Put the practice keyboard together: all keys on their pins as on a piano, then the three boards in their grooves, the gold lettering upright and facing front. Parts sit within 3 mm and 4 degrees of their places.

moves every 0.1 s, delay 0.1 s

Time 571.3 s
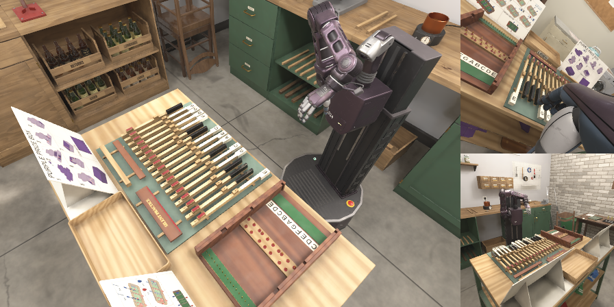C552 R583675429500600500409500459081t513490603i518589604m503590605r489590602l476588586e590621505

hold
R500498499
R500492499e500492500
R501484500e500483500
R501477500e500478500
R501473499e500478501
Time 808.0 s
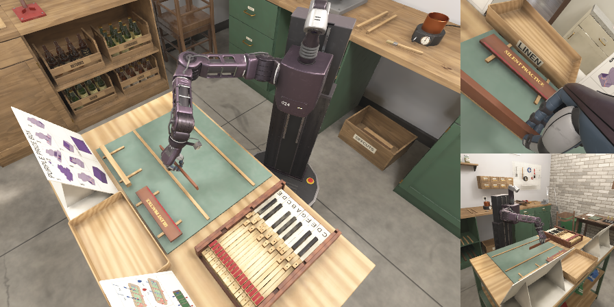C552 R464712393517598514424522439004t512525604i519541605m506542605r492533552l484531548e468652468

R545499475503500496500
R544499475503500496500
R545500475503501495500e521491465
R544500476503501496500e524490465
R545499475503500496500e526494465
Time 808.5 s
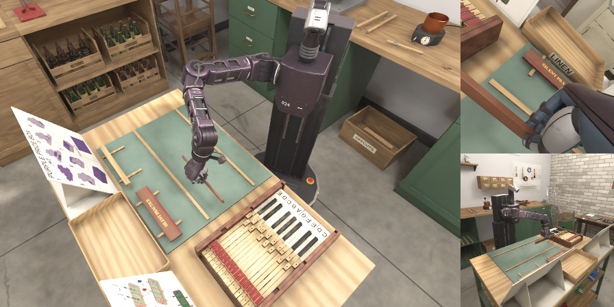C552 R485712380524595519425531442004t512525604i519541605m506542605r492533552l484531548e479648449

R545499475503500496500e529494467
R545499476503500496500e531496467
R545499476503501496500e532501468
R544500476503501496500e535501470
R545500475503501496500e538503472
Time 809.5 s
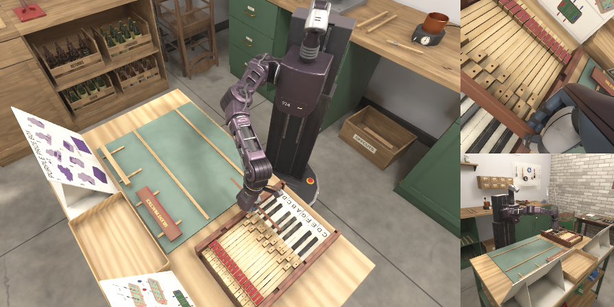C552 R532712354538587530430549448004t512525604i519541605m506542605r492533552l484531548e517654419

R509505496e509512495
hold
hold
hold
hold
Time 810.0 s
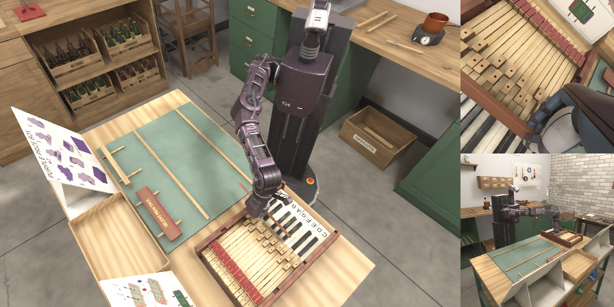C552 R535714353539587531430549448004t512525604i519541605m506542605r492533552l484531548e519657418

hold
R500500501
hold
R500500501
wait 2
B498503500
B491512502
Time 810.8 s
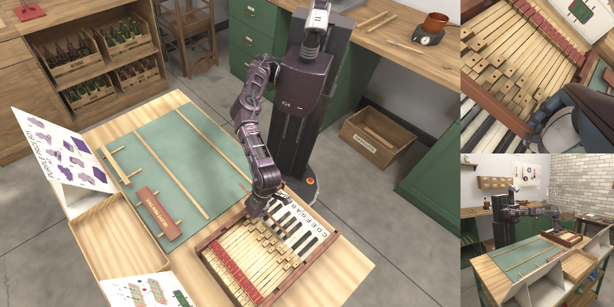C552 R535714353539587531430549448004t512525604i519541605m506542605r492533552l484531548e520657418

B481525504
B473536506
B469542507
B468543507
B469540506
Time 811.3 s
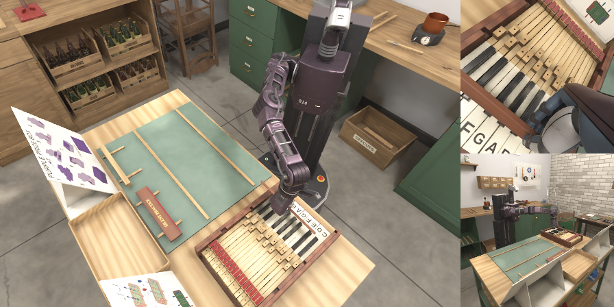C552 R562714356538587531431549447004t512525604i519541605m506542605r492533552l484531548e544657421

B474534505
B483523504
B493510502
hold
hold
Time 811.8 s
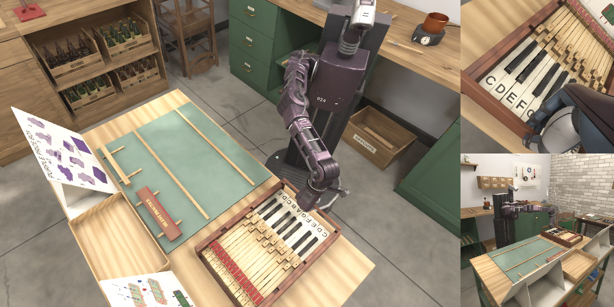C552 R576714359537587532431549446004t512525604i519541605m506542605r492533552l484531548e558657424

hold
hold
hold
hold
hold
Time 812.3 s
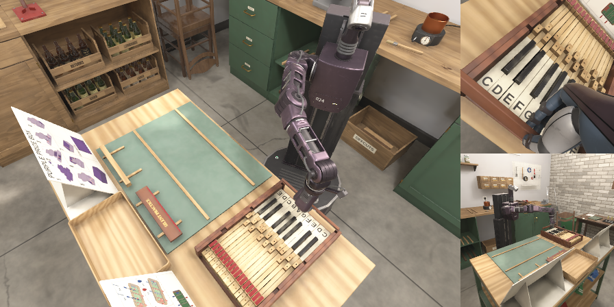C552 R575714358537587532432549446004t512525604i519541605m506542605r492533552l484531548e558657424

R502504500500500501500
R503508499501499502500
R503508499
R502507500
R500505501
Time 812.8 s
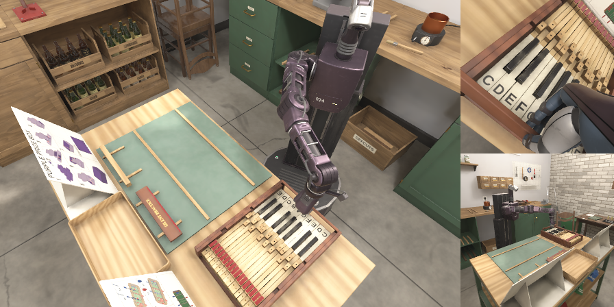C552 R576717358536587533431548446004t512525604i519541605m506542605r492533552l484531548e560660423

R499504502
R497502503
R496501504
R497500503
R498500501
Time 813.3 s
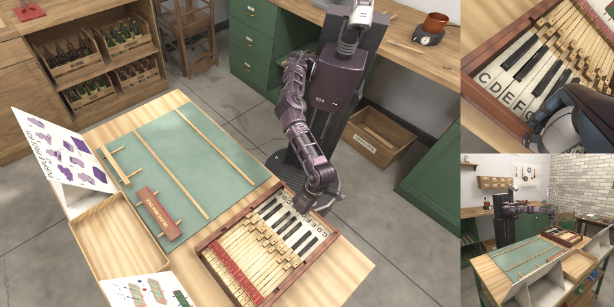C552 R575719359536587533431549446004t514525604i519541605m506542605r492533552l484531548e558660423

R499500501498500502500e496502500
R501500501496500505500e494500502
R503499501493500509500
R505499501490500512500e492495503
R506501503489500513500
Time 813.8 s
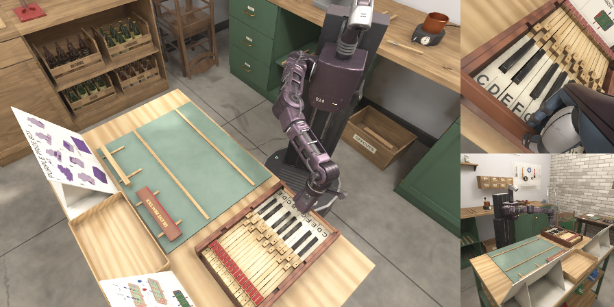C552 R575719359525594524426535442004t513525604i519541605m506542605r492533552l484531548e555659424

R506503504488500514500
R506506504488500514500
R506508504490500512500e501503499
R504507502494500507500e499509499
R502506501e498511499
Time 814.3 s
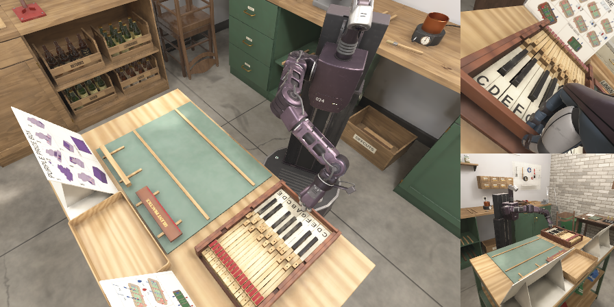C552 R577722360504600506422507438004t513525604i519541605m505541604r492533552l484531548e554658425

R501503500
R500501499
hold
hold
Rt500501500i500502501m501503500l500499501
Rt500501500
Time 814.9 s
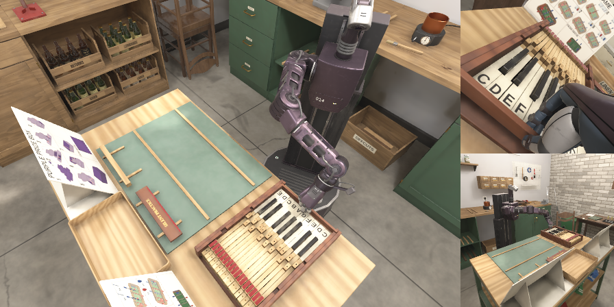C552 R576723359504600506422507438004t512524604i519540605m505541604r492533552l484531548e553660425

Rt500501500i500506502m501504502
Ri500506502m501505503
Ri500506501m501505502
Ri500506501m500504501
Rm500504501
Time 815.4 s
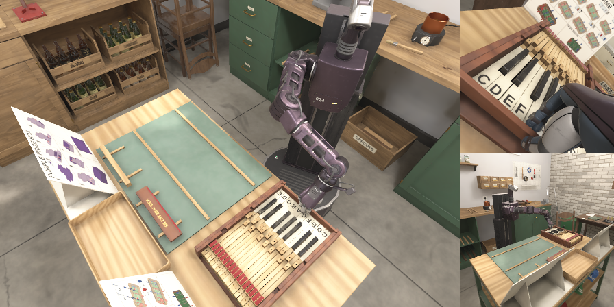C552 R576723359504600506422507438012t512523604i518546607m507549607r492533552l483530549e553660425

Rm500504501
Rm501504501
Rm501504501
Rm501504501
Ri501505501m500504500
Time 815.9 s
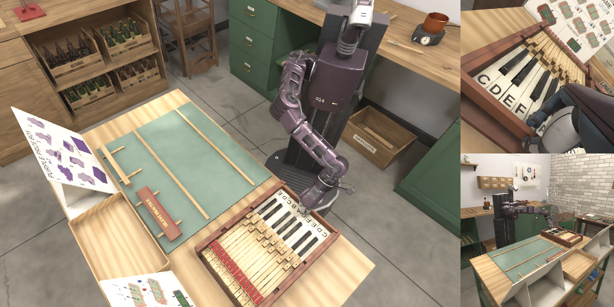C552 R576723359504600506422507438016t512522604i518548607m508554608r492533552l483530549e553660425

R500499501499500501500m500504500
R500499501495500506500i501505501m500504500
R501499501492500510500i501505501m501504501
R502499502490500512500i501506501m501505501e510494497
R502500502489500513500i501506500m501504500e515489497
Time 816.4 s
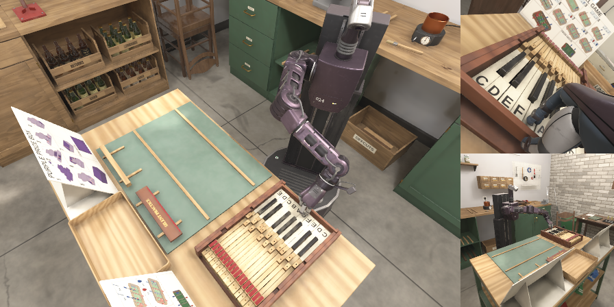C552 R576722359492600496422491438024t512522605i520555608m509561609r492534552l483530549e555658424

R502502502490500512500i501506501m501504500e517490497
R502503501492500510500i501506500m501504500e518492497
R502505501493500509500i501506500m500504500e518496497
R502506501493500508500i500506500m500504500e517497498
R501508501495500507500i500506500m500504500e517501497
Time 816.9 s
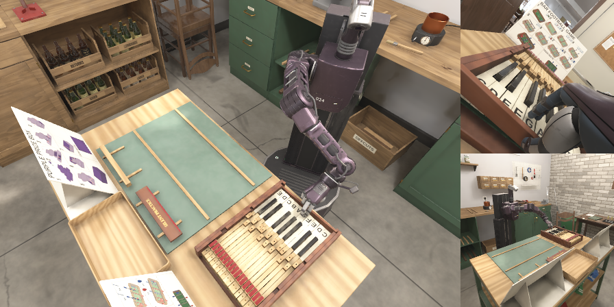C552 R577724359476595482425470441031t512521605i521562609m509567609r492534552l483530549e565654423

R501508501496500505500i501506500m501504500e514501498
R501508501497500504500i501506500m501504500
R501507501497500503500i501506500m501504500
R500506500i501506499m500504499
R500506500i501506499m500503499
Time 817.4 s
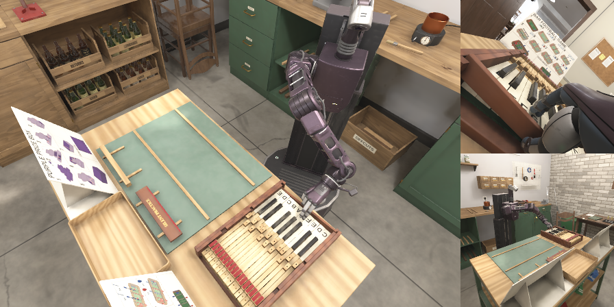C552 R577728360468591475428460443039t512522605i522572608m510574609r492534552l483530549e569656422

Rm500504499
R500502500m501504499
Ri500505499m501505499
Ri500505499m501505499
Rm500505499
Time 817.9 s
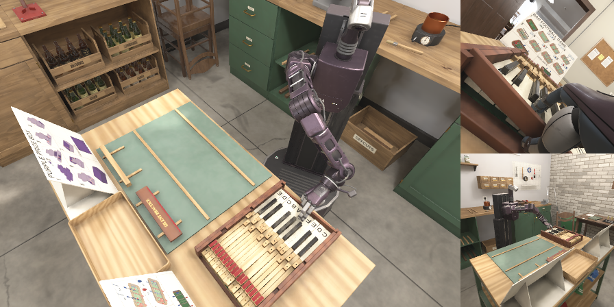C552 R577729359468592475428460443043t512522605i522575608m511580607r492534552l483530549e569657422

R502497502i501504499e503496500
R504496504m500502500e506493500
R504497504
hold
hold
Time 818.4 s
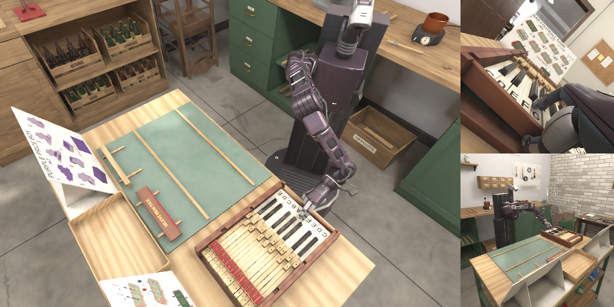C552 R578728360468592475428460443044t512524604i523577608m511584607r492534552l483530549e571655422

hold
R504497503
R506493505e505492501
R505488505i500505499m499501500e506487502
R503486503i498504499m497501499e504487502
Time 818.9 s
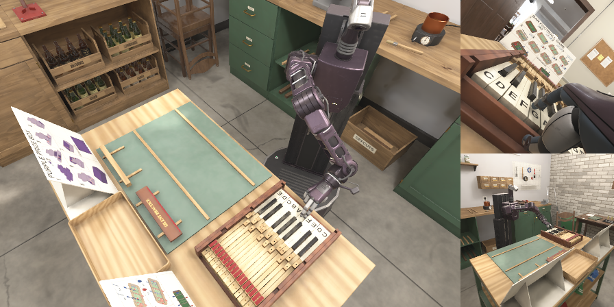C552 R579725362468592475428460443045t512524604i523579607m511584607r492534552l483530549e572652422

R501490501m497502499
R501496500i498504499m497501499
Ri498506499m497501500
Ri497505499m497501500
R500498501t500486500i500497499m498495499r500500503l499503501
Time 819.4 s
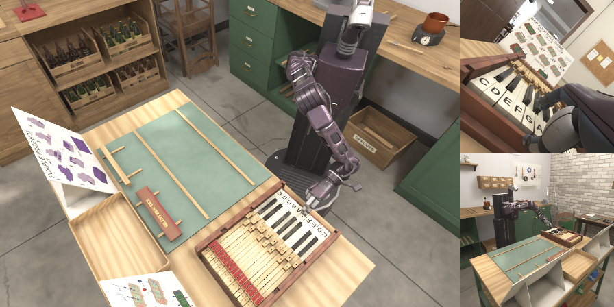C552 R580723362468592475428460443049t512524604i519585606m506586606r492534552l483530549e572650423

R500490501i501491499m499489499
R499480501i501490500m500489500
R494473504i500488500m500488500
R485470507501501499500t501503500i500500501m500500501
R469480512502500498500t501508500i500499500m500499500r500501499l500500499
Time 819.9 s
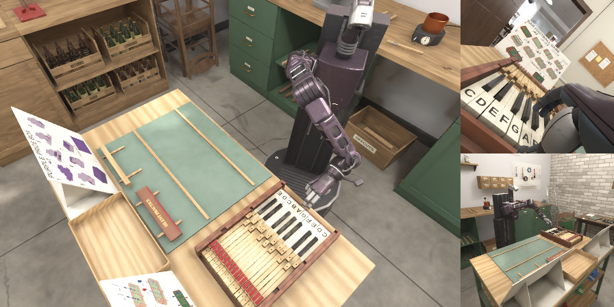C552 R575712364469592476428461443048t513513604i520573606m505573606r492534555l482533550e568642425

R454491516503500497500t500500501m500499500r500500501l501500500e452487515
R447498519503500496500t500502500i500496499m500495499r499500500e452489518
R447500520503500496500t500495500m500496500r500500501l500500501e454490522
R448499520503499497500t500497500i501500500m500499500e452494525
R448499520503500497500i500497500m500498500e454496528
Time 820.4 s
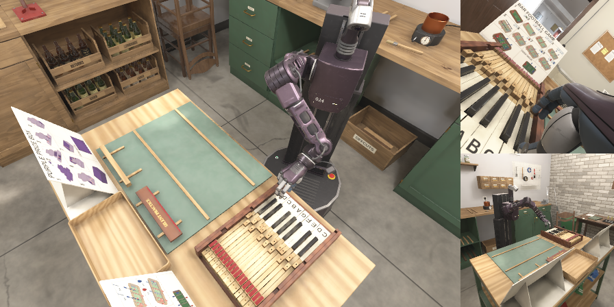C552 R547711374475595481426469440045t513512605i520571605m505569605r492534555l482533550e542636436

R447499520503500497500e458497530
R448500520503500497500t500499500e460498533
R448500520503500497500e456508537
R449499519502500497500e453519542
R448499519502500496500e456525545
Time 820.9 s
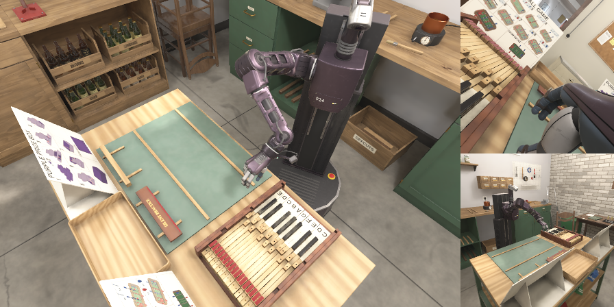C552 R518711384482597486424477439044t513511605i520567605m505568605r492534556l482533550e519639455

R448499520503500497500e462528546
R448499520503499497500e469529544
R448499520503500497500e476527541
R447499520502500497500
R447499520502500497500
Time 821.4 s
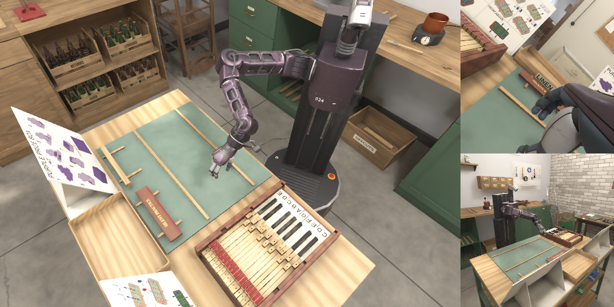C552 R490711395488599491423485437044t513511605i520567605m505568605r492534556l482533550e503652477

R448499519503499497500e492512524
R448499519503499497500
R448499520502500497500
R448499520502500497500
R448499520503500497500
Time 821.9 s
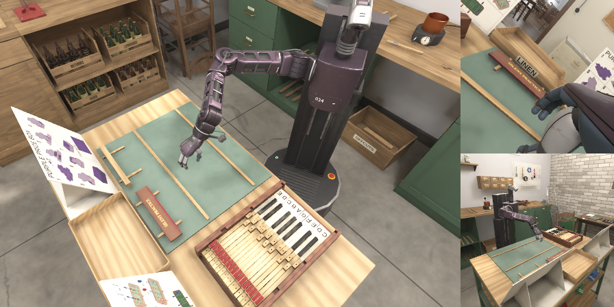C552 R461711406495600496423494436044t513511605i520567605m505568605r492534556l482533550e501657487

R448499519503500497500
R450502518503499498500
R454505517502499498500
R470512511501500499500
R487516505501500500500
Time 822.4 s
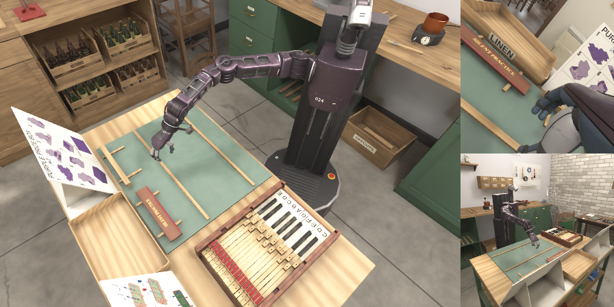C552 R439715413501600499423500436044t513511605i520567605m505568605r492534556l482533550e501663479

R498511502
R501503501
hold
hold
hold
R502499500
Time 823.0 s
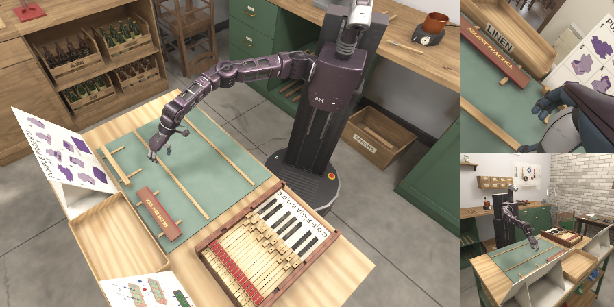C552 R439717414500600500424500436044t513511605i520567605m505568605r492534556l482533550e502665478

B501497500
B505489500
B510478500
B515466500
B519457500
